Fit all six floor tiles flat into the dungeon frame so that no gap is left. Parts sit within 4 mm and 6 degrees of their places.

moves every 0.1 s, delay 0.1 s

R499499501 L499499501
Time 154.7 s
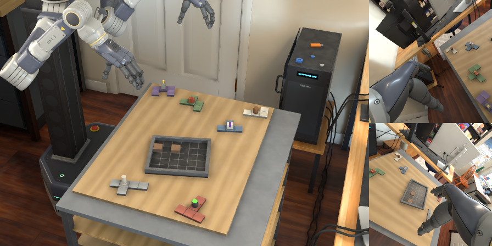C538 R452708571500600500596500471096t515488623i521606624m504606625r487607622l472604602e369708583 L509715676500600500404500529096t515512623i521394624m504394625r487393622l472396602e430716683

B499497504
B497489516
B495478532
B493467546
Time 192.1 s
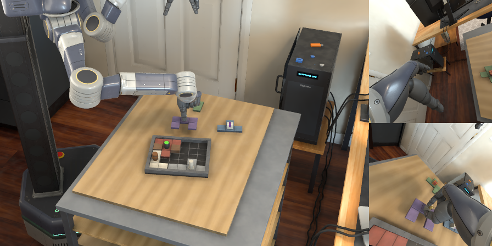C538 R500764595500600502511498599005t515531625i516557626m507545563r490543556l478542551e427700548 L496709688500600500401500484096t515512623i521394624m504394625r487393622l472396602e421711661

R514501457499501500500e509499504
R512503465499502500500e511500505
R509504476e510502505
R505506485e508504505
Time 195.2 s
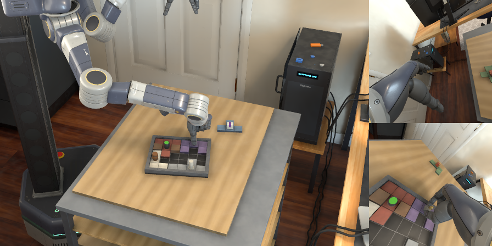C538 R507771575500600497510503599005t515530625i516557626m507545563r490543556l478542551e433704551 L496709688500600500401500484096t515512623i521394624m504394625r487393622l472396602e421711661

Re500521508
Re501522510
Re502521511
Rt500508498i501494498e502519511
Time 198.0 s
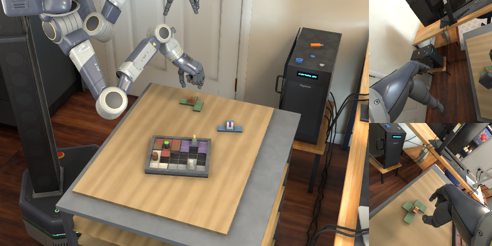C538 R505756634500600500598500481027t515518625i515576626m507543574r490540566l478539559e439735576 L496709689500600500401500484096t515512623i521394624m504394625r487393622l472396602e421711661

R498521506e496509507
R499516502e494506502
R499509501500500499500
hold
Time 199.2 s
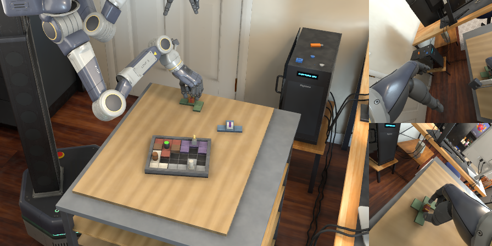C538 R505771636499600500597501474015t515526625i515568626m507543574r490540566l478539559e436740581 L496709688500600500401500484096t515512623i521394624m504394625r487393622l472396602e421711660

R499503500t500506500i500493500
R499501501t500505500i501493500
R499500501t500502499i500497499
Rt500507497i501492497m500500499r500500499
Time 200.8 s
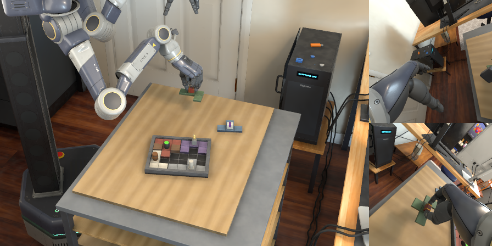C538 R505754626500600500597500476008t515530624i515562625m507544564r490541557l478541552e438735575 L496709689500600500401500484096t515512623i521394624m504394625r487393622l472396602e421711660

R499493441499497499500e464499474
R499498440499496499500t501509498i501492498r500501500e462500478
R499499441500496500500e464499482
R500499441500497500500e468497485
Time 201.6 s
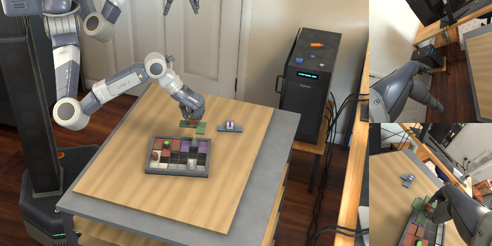C538 R505752573501600500599499486009t515530625i515563626m507545563r490542556l478542551e411732559 L496709688500600500401500484096t515512623i521394624m504394625r487393622l472396602e421711661

R499514457500497499500e488500498
R499523476
R499529493
R499526501499500500500
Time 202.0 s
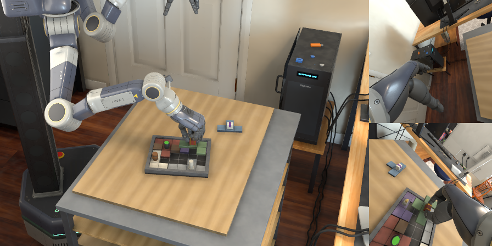C538 R505760558501600501599499489009t515530625i515563626m507545563r490542556l478542551e405732558 L496709688500600500401500484096t515512623i521394624m504394625r487393622l472396602e422711661

R499518502
R499508501
R499502501
hold
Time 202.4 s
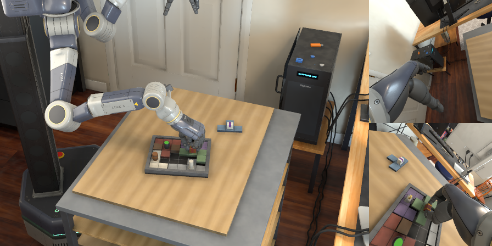C538 R505767558501600500599499489009t515530625i515563626m507545563r490542556l478542551e404736561 L496709689500600500401500484096t515512623i521394624m504394625r487393622l472396602e422711661

hold
hold
R499498502500500501500
R499498502501499502500
R499500501501499502500
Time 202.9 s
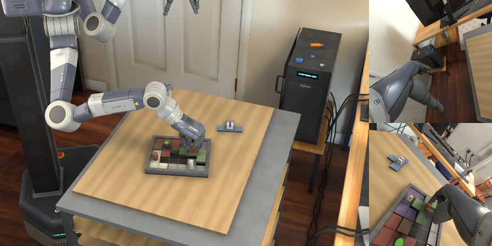C538 R505767559500600500599500489009t515530625i515563626m507545563r490542556l478542551e404736561 L496709688500600500401500484096t515512623i521394624m504394625r487393622l472396602e422711661

R499501501
R499502501
R499503501
R499504501
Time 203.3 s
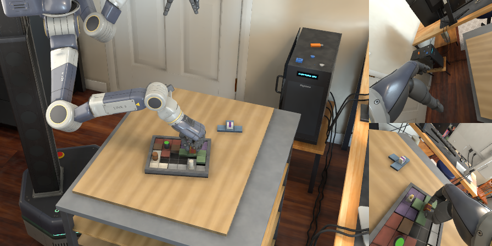C538 R505768559498600501599502490009t515530625i515563626m507545563r490542556l478542551e405736561 L496709688500600500401500484096t515512623i521394624m504394625r487393622l472396602e421711661

R499504500
R499504501
R499504501
R499503501
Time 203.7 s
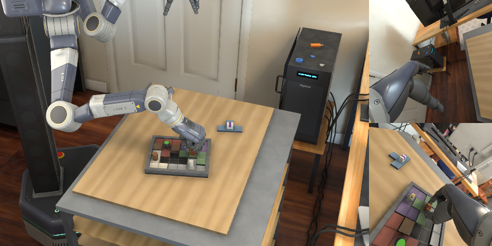C538 R505770559499600501599502490009t515530625i515563626m507545563r490542556l478542551e404737561 L496709688500600500401500484096t515512623i521394624m504394625r487393622l472396602e422711661

R499502501
R499501501
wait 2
R499501501t501504499i501495499
Rt500499500i500500501
Rt500498500i500502500
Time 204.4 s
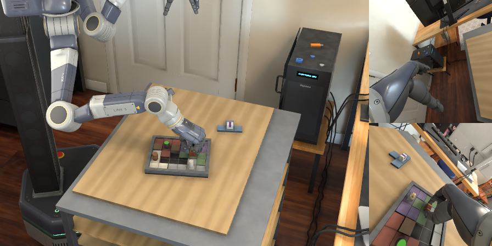C538 R505771559499600501599501490009t515530625i515563626m507545563r490542556l478542551e404737562 L496709689500600500401500484096t515512623i521394624m504394625r487393622l472396602e421711661

R499499501t500497500i500503500
R499489501t500496500i500503499e501494494
R500478502t500493500i500507500m500500502r500499502l500499501e504489491
R506471509t500490500i500511500m500498504r500499504l500500503e512487491
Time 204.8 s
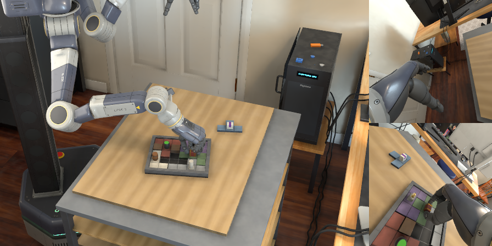C538 R505771559498600501599502490013t515528625i515565626m507545564r490542556l478542551e404736561 L496709688500600500401500484096t515512623i521394624m504394625r487393622l472396602e422711661

R514470519i500509500m499498507r500499503l500499504e522487492
R525480531m499499507r500499506e531489496
R534491540499499499500m500501506l501498504e539490502
R538497544r500499505e542491507
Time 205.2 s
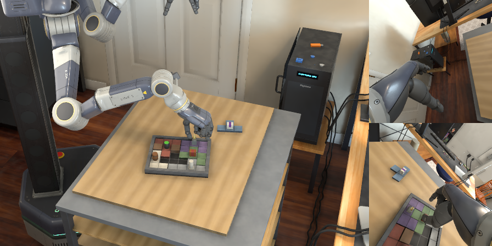C538 R512759567499600501599502490027t515518625i515576626m506543570r490541561l478541555e413731558 L495709688500600500401500484096t515512623i521394624m504394625r487393622l472396602e421711661

R537499545500499499500l501499503e542492511
R534500542m500500501e539492514
R530502538500499499500l500500502e535493516
R525505532l500500501e528495515
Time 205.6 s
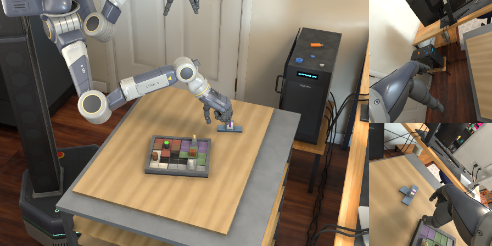C538 R529759585499600500600501491028t515517625i515577626m507544574r490540566l479539559e431727562 L496709689500600500401500484096t515512623i521394624m504394625r487393622l472396602e421711661

R519509525
R512512516
R506512508
R501507504
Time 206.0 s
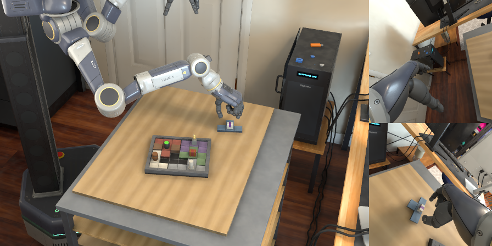C538 R538763596499600500600501492028t515517625i515577626m507544574r490540566l479539560e441726568 L496709689500600500401500484096t515512623i521394624m504394625r487393622l472396602e421711660

hold
hold
hold
R499504500t500505500i500495500
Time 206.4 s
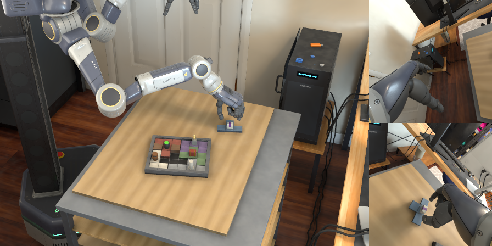C538 R539765597500600500600500492028t515517625i515577626m507544574r490540566l479539560e441727569 L496709688500600500401500484096t515512623i521394624m504394625r487393622l472396602e421711660

R499510500i500494500
R498513500t500505500i500494500
R499512500499500499500t500505500i500494500
R499509500t500504500i500494500
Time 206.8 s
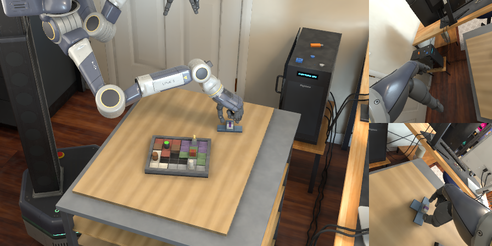C538 R539769597500600500600500492021t515521625i515571626m507544574r490540566l479539560e440729570 L496709688500600500401500484096t515512623i521394624m504394625r487393622l472396602e421711660

R499506501t500505500i500494500
R499503501t500505500i500494500
Rt500505500i500494500
Rt500505500i501493500
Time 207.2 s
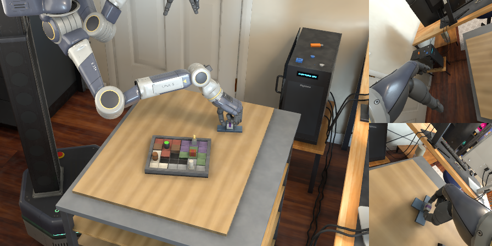C538 R539772597500600499600500492012t515527625i515565626m507544574r490540566l479539560e439730570 L496709688500600500401500484096t515512623i521394624m504394625r487393622l472396602e421711660

Rt500501499i500497499
Rt500506498i501492497m500500499r500500499l500500499
Rt501512497i502488496m500500497r500500497l501500497
Rt501515496i502487496
